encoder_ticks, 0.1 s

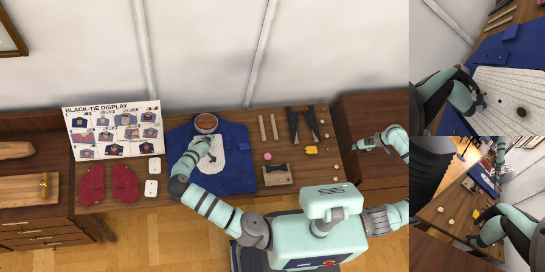R joints 22 80 -13 107 138 -89 -30, 399 -336 1002, 0 0 -100, 20 98 0, 17, tips 13 19 104, 13 60 105, 5 36 62. L joints 82 77 -106 95 97 -20 11, 527 323 896, 0 1 -100, -87 50 1, 3, tips 15 -26 91, 15 -48 92, 5 -36 59. Torso joints 281. Base. Camera -232 482 2761, 40 -7 -91, -10 -99 3
2301,2956,1905,3262,3620,1041,1712,17,13,19,104,13,60,105,5,36,62,2980,2921,847,3129,3153,1819,2169,3,15,-26,91,15,-48,92,5,-36,59,281,0,0,2048

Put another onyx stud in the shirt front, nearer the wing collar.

2301,2956,1905,3262,3620,1041,1712,17,13,19,104,13,61,105,5,36,62,2980,2914,841,3127,3129,1821,2190,1,15,-28,90,15,-47,91,5,-36,60,281,0,0,2048
